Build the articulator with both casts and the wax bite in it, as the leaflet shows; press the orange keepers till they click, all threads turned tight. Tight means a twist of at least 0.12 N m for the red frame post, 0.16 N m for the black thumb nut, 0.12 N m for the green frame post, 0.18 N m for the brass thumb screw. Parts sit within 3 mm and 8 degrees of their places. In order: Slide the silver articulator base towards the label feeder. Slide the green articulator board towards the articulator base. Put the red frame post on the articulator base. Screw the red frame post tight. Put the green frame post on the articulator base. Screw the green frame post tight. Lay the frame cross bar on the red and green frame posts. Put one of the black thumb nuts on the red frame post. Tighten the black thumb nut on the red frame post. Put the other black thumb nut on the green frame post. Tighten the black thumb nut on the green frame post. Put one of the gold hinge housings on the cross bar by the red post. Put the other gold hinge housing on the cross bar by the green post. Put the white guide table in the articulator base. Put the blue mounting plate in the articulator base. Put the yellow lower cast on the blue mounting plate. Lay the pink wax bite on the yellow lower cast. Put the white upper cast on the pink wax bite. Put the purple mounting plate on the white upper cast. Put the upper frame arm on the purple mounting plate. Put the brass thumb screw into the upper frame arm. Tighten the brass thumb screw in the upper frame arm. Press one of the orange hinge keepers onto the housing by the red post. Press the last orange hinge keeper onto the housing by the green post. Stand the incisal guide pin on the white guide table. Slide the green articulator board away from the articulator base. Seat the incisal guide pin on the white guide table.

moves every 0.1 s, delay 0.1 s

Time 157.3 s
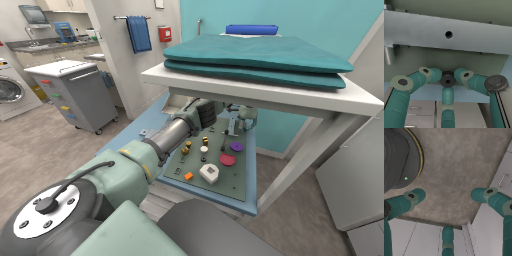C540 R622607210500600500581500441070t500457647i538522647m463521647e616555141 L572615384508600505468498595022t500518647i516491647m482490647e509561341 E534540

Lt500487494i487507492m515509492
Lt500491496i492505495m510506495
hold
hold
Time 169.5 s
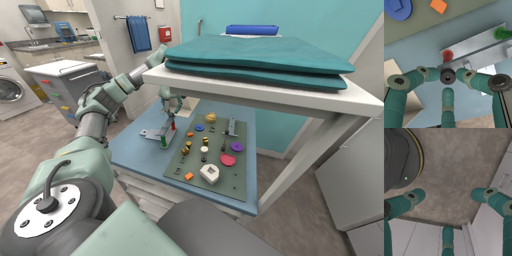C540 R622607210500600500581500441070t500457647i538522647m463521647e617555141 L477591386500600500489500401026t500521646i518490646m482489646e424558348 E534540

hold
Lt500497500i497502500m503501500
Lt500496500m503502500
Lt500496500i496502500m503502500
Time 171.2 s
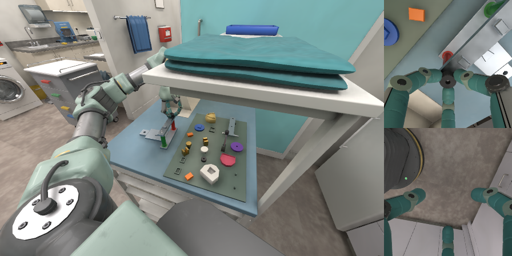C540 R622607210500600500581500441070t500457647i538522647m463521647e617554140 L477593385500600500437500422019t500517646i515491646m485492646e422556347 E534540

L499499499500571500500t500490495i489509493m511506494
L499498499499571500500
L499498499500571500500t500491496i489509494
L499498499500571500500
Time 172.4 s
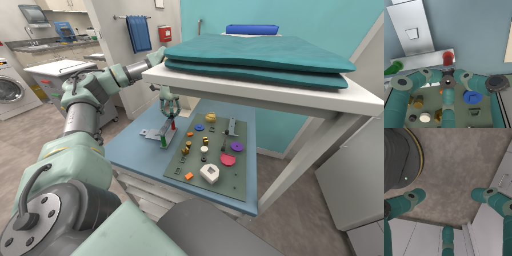C540 R622607210500600500581500441070t500457647i538522647m463521647e617554141 L477592385500600500501500600018t500517646i515491646m485492645e420546345 E534540

L499498499500572500500i490509494m511504495
L499499499500571500500
L499499499500571500500
L499499499500572500500
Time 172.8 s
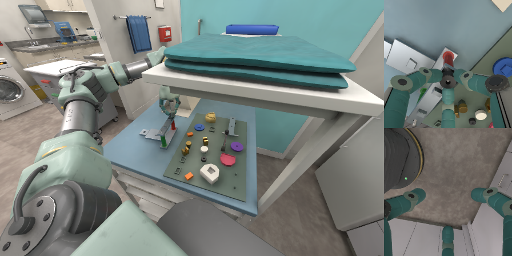C540 R622607210500600500581500441070t500457647i538522647m463521647e617554141 L477592385499600500575501567018t500517646i515491646m485492645e420543345 E534540

L499499499500572500500
L499499500500572500500
L499499500500571500500
L499499500500571500500
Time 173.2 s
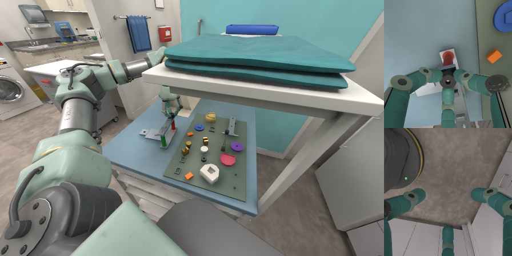C540 R622607210500600500581500441070t500457647i538522647m463521647e617554141 L477593385499600500599501490018t500517646i515492646m485492645e420541344 E534540

L499499499500571500500
L500499499500572499500t500493496i492507495m508504496
L499499499500572500500t500498499i497502499m503501499
L500499499500568500500t500501500i501500500m499500500
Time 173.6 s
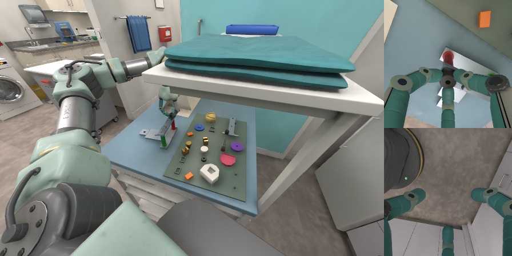C540 R622607210500600500581500441070t500457647i538522647m463521647e617554141 L477593385500600500560500420018t500517646i515491646m485492645e420539344 E534540

L499499499500549500500t500502500i501499500m499499500
L500499499t500501500m499499500
hold
L499499499500502500500
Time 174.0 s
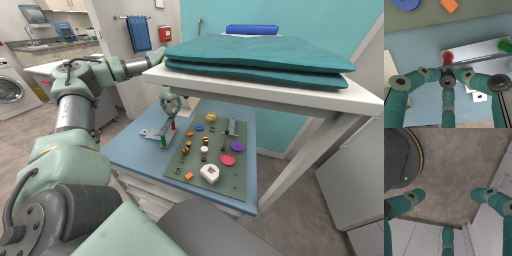C540 R622607210500600500581500441070t500457647i538522647m463521647e617554141 L477593385500600500502500400023t500519646i516490646m483491646e420537344 E534540

Li500501500
hold
L499495499500498500500
L499488499500495500500
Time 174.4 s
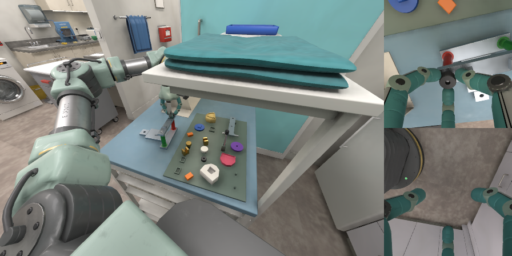C540 R622607210500600500581500441070t500457647i538522647m463521647e617554141 L477593385500600500501500400023t500520646i517490646m483491646e420537344 E534540

L500485500500482500500i500502499
L500488499500463500500
L500494499500446500500i501500500
L499498499500436500500t500501500m499499500
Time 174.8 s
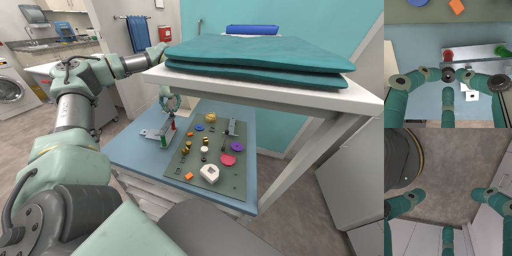C540 R622607210500600500581500441070t500457647i538522647m463521647e617554141 L477589385500600500526500403022t500520646i517492646m483491646e420536344 E534540

L499499500500433500500i501498501m499499501
L499499500500432500500
L499499499500433500500
L499499499501433500500
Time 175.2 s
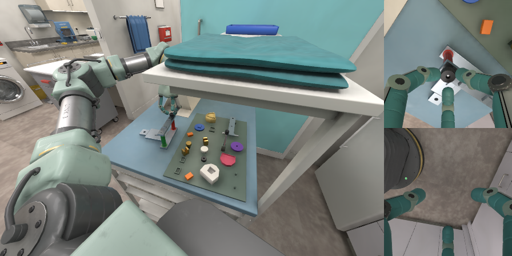C540 R622607210500600500581500441070t500457647i538522647m463521647e617554141 L477589386500600500586500449025t500520646i518490646m482490647e421538344 E534540

L499499498500433500500
L499499499501432500500
L499499499500432500500
L499499500500432500500
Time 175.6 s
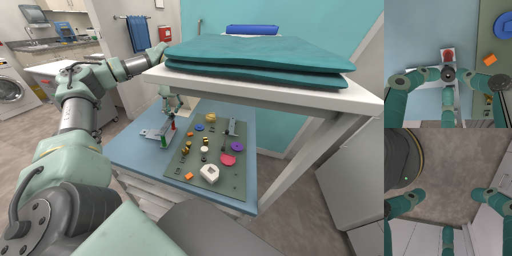C540 R622607210500600500581500441070t500457647i538522647m463521647e617554141 L477589385500600500597500524025t500520646i518490646m482490647e420540345 E534540

L500499499500432500500
L500498499500433500500
L500499499500433500500
L499499499500433500500
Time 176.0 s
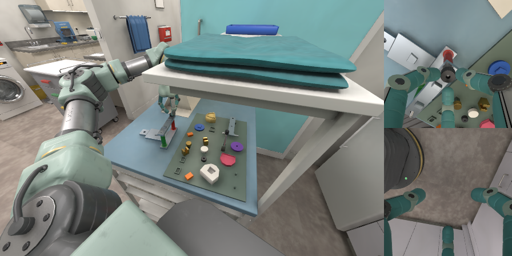C540 R622607210500600500581500441070t500457647i538522647m463521647e617554141 L477589385500600500552500585025t500520646i518490646m482490647e421543345 E534540

L499499499500432500500
L499499499500432500500
L499498499500432500500
L499499499500433500500
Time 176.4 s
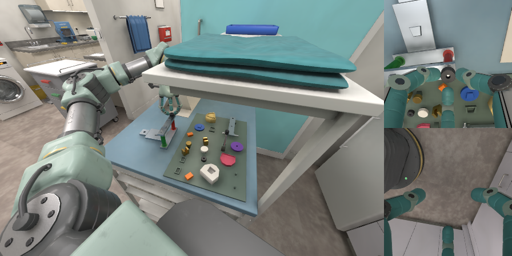C540 R622607210500600500581500441070t500457647i538522647m463521647e617554141 L477589385500600500477500597025t500520646i518490646m482490647e421545346 E534540

L499499499500433500500
L500499499500432500500
L500499499500432500500
L500498499500432500500
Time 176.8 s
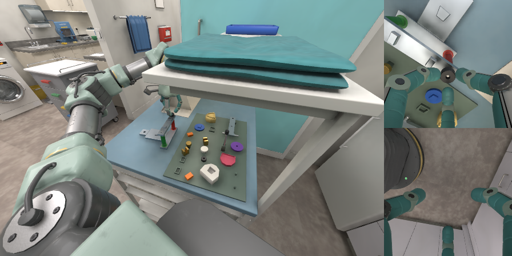C540 R622607210500600500581500441070t500457647i538522647m463521647e617554141 L477589385500600500415500553025t500520646i518490646m482490647e421548346 E534540

L499499500500433500500e503505502
L499499500500433500500
L499502499500441500500
L499508499500456500500
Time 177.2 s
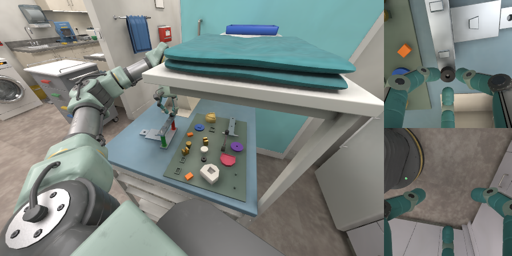C540 R622607210500600500581500441070t500457647i538522647m463521647e617554141 L477589386500600500402500478025t500520646i518490646m482490647e422551347 E534540

L500510499500474500500
L499508499
hold
hold
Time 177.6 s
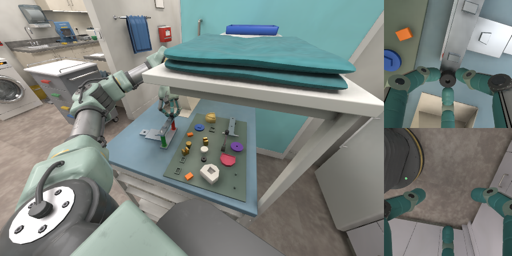C540 R622607210500600500581500441070t500457647i538522647m463521647e617554141 L477592385500600499414500449025t500520646i518490646m482490647e422554347 E534540

Lt500496501i496502500m504502500
hold
Lt500501500i499501500m501501500
Lt500498498i495503497m506503497
Lt500493496i490506494m511506494
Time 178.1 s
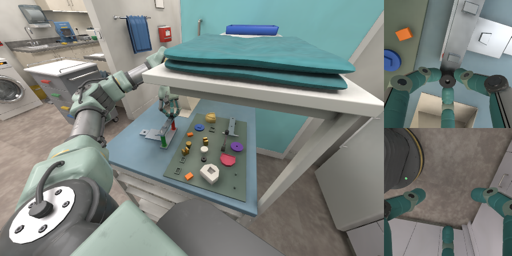C540 R622607210500600500581500441070t500457647i538522647m463521647e617554141 L477592385500600500414500449022t500519647i517490647m483490647e422554347 E534540

Lt500490495i487508492m513508492
hold
hold
Li488507494m512506494
hold
hold
L499497499
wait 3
L499498499500522500500
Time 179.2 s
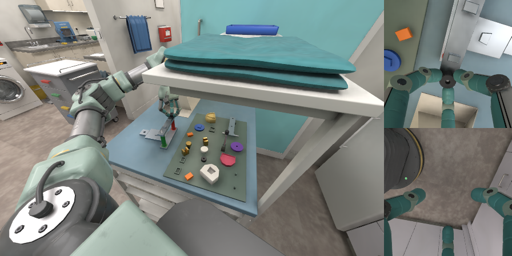C540 R622607210500600500581500441070t500457647i538522647m463521647e617554140 L477593385500600499414500449019t500517645i515491646m485492646e422554347 E534540

L499498499500545500500
L499498499500563500500
L499498499500569500500
L499498499500570500500
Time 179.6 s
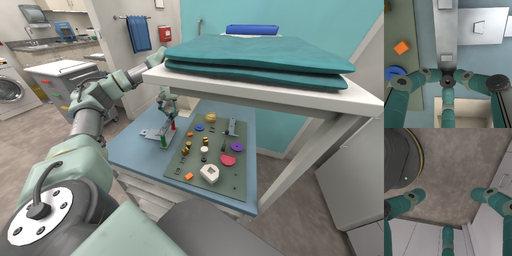C540 R622607210500600500581500441070t500457647i538522647m463521647e617554140 L477593385500600499401500486019t500517645i515491646m485492646e421552346 E534540

L499498499500571500500
L499498499500571500500
L499498499500571500500m513505493
L499498499500571499500
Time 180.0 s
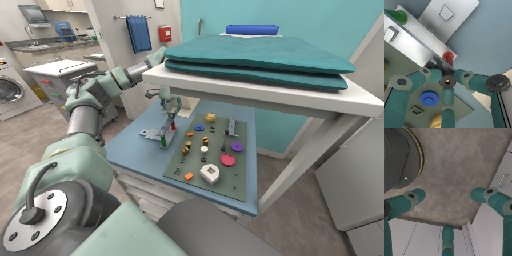C540 R622607210500600500581500441070t500457647i538522647m463521647e617554140 L477593385500600499422500562019t500517645i515491646m485492646e421549346 E534540

L499498499500571499500
L499498499500571500500
L499498499500571500500
L499498499501571500500
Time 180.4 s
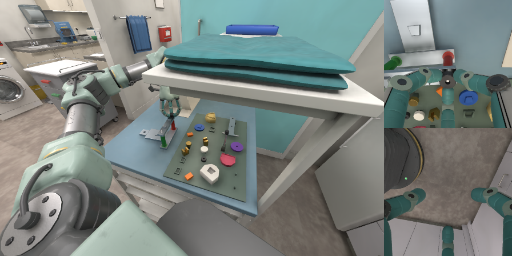C540 R622607210500600500581500441070t500457647i538522647m463521647e617554140 L477593385500600499492501600019t500517645i515491646m485491646e420546345 E534540

L499498499500571500500
L499498498500571500500
L499498499500570500500
L499498499500570500500
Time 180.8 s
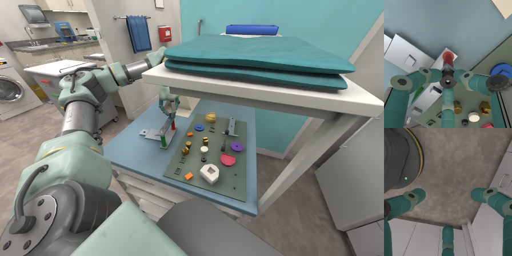C540 R622607210500600500581500441070t500457647i538522647m463521647e617554140 L477593385499600500567501574019t500517645i515491646m485491646e420544345 E534540

L499498499500571500500
L499498499500571500500
L499498499500571500500
L499498499500571499500i487506494
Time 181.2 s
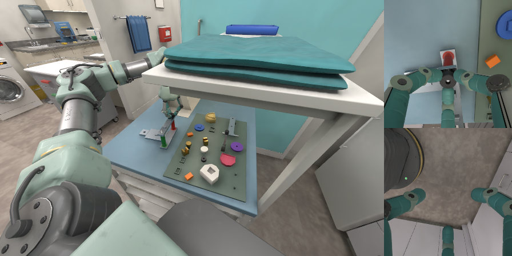C540 R622607210500600500581500441070t500457647i538522647m463521647e617554140 L477593385499600500600501501019t500517645i515492646m485491646e420541344 E534540

L499498499500571500500
L499498499500571500500
L499498499500571500500t500494497i490505495m510504495
L499498499500571500500t500498499i497502498m503501498
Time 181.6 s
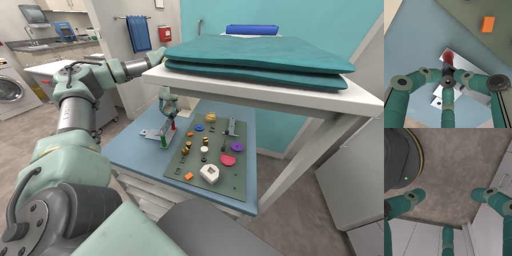C540 R622607210500600500581500441070t500457647i538522647m463521647e617554140 L477593385500600500569500428019t500517645i515491646m485491646e420539344 E534540

L499498499500567500500t500501500i501500500m499500500
L499498499500548500500
L499498499500526500500
hold
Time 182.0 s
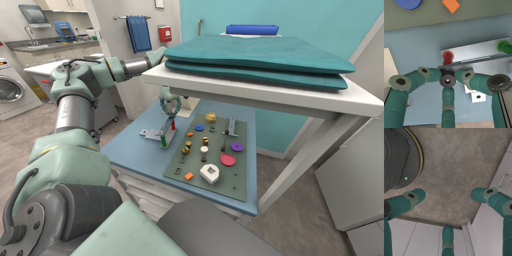C540 R622607210500600500581500441070t500457647i538522647m463521647e617554140 L477593385500600500501500400022t500519646i517490646m483491646e420538343 E534540

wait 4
Li499501499
L499500499
hold
hold
hold
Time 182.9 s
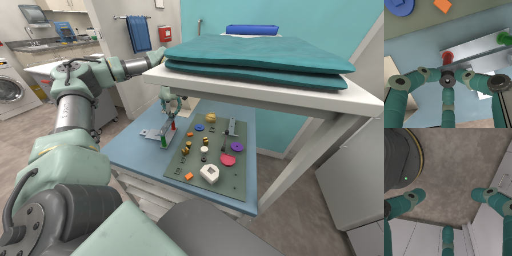C540 R622607210500600500581500441070t500457647i538522647m463521647e617554141 L477593385500600500493500400022t500519645i517490646m483491646e420537343 E534540

L500493499500497500500
L500488499500491500500i499502500
L500487499500472500500
L499491499500454500500i499501500
L499496499500440500500t500501500i501499500m499499500
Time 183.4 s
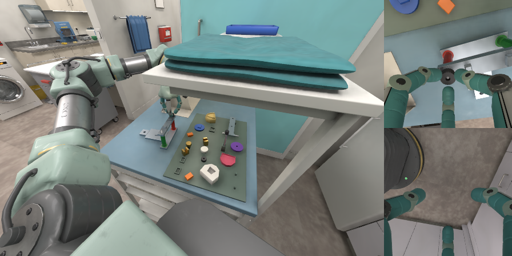C540 R622607210500600500581500441070t500457647i538522647m463521647e617554141 L477590385500600500504500400021t500519645i516491646m484491646e420536343 E534540

L499499499500434500500t500501501i502498501
L499499499500433500500t500502501m499499501
L499499499500432500500m499499501
L499498499500432500500
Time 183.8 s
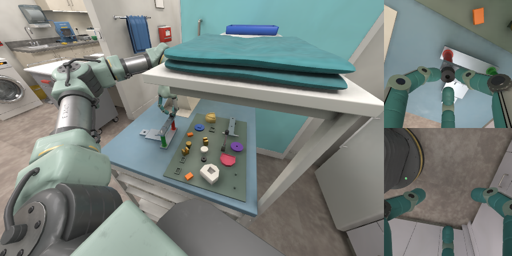C540 R622607210500600500581500441070t500457647i538522647m463521647e617554141 L477590385500600500569500427024t500520646i517490646m483490646e420538344 E534540

L500499499500432500500
L499499499501433500500
L499499499501433500500
L499499500500433500500
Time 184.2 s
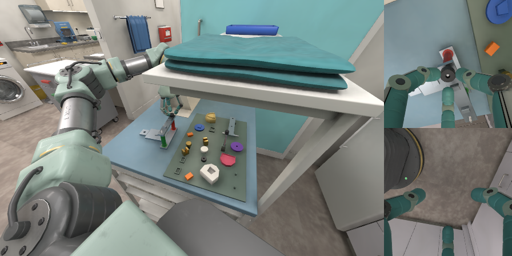C540 R622607210500600500581500441070t500457647i538522647m463521647e617554141 L477590385500600500600500497025t500521646i518490647m482490647e420540344 E534540

L500499499500432500500
L500499500500432500500
L500499499500432500500
L499498499500433500500e501505501
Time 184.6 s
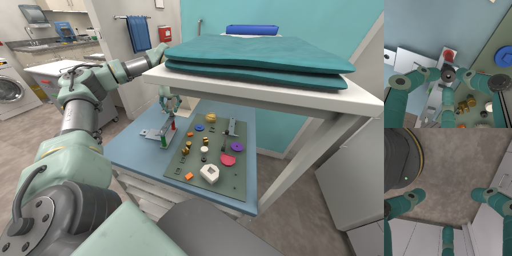C540 R622607210500600500581500441070t500457647i538522647m463521647e617554141 L477590385499600500573501568025t500521646i518490647m482490647e421543345 E534540

L499499499500433500500
L499499499500432500500
L499499499500432500500
L499499499500432500500
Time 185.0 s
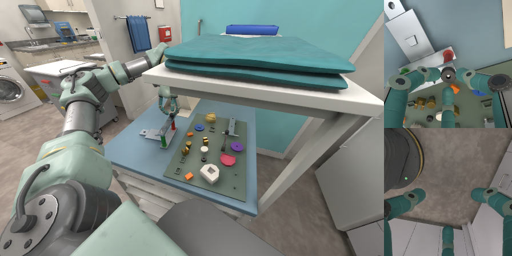C540 R622607210500600500581500441070t500457647i538522647m463521647e617554141 L477590385500600499504501600025t500521646i518490647m482490647e421545345 E534540

L499499499500433500500
L499499499500433500500
L500499499500433500500
L500499499500432500500
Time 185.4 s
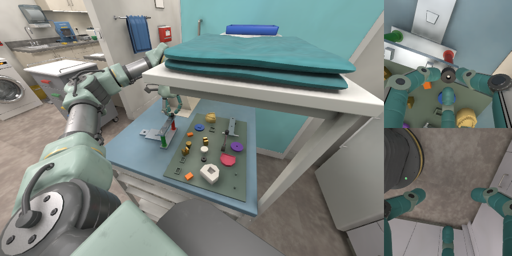C540 R622607210500600500581500441070t500457647i538522647m463521647e617554141 L477590385500600499432500574025t500521646i518490647m482490647e421547346 E534540

L500498500500432500500
L499499499500432500500
L499500499500435500500e503506502
L499505499500449500500
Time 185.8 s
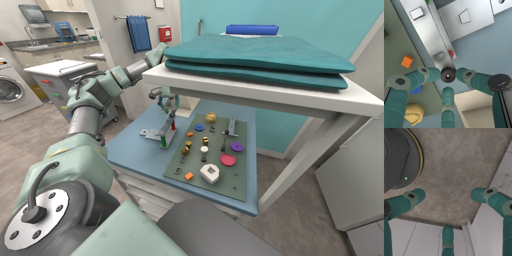C540 R622607210500600500581500441070t500457647i538522647m463521647e617554141 L477589385500600499400500504025t500521646i518490647m482490647e422550346 E534540

L499510499500465500500
L499509499500482500500
hold
hold
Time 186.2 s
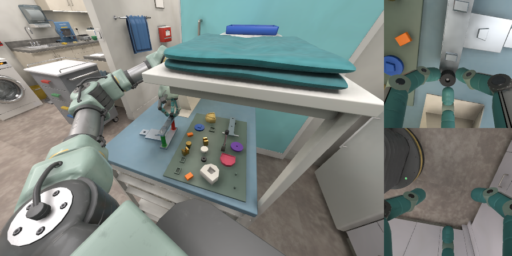C540 R622607210500600500581500441070t500457647i538522647m463521647e617554141 L477592385500600500410500457025t500521646i518490647m482490647e421553347 E534540

Lt500496500i496502500m504502500
Lt500498499i496502498m504502498
Lt500494498i492505496m508505496
Lt500492496i488507493m512507493
L499499499t500491496i487507493m513507493
hold
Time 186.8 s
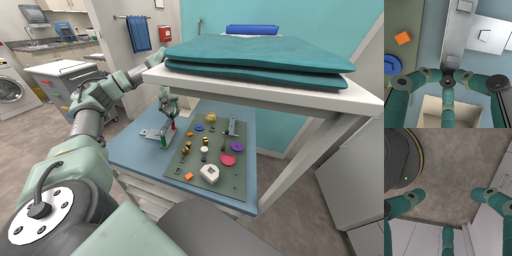C540 R622607210500600500581500441070t500457647i538522647m463521647e617554140 L477593385500600500410500456018t500517645i515492646m485491646e421553346 E534540

hold
L499498499500522500500
L499499499500545500500
L499499499500563500500
L499498499500569500500
